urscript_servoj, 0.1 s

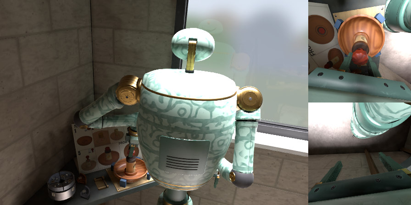R joints -25 4 -19 109 25 -98 49, 178 -157 39, 0 1 -100, 0 100 1, 110. L joints 16 54 -59 127 75 -116 -154, 229 270 159, -4 17 -98, -97 -25 0, 42. Torso joints 505. Base. Camera -941 53 953, 92 8 -38, 11 -99 5
servoj([-0.4440, 0.0615, -0.3230, 1.8977, 0.4352, -1.7132, 0.8522]) # right
rq_move(0) # right
servoj([0.2797, 0.9457, -1.0309, 2.2170, 1.3079, -2.0269, -2.6814]) # left
rq_move(158) # left
set_torso([0.505])
set_base([0.000, 0.000, 0.0000])

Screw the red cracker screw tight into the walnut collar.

servoj([-0.4447, 0.0615, -0.3228, 1.8992, 0.4356, -1.7140, 0.8522]) # right
servoj([0.2755, 0.9405, -1.0319, 2.2053, 1.2941, -2.0157, -2.6920]) # left
rq_move(128) # left
set_base([0.000, 0.000, 0.0003])
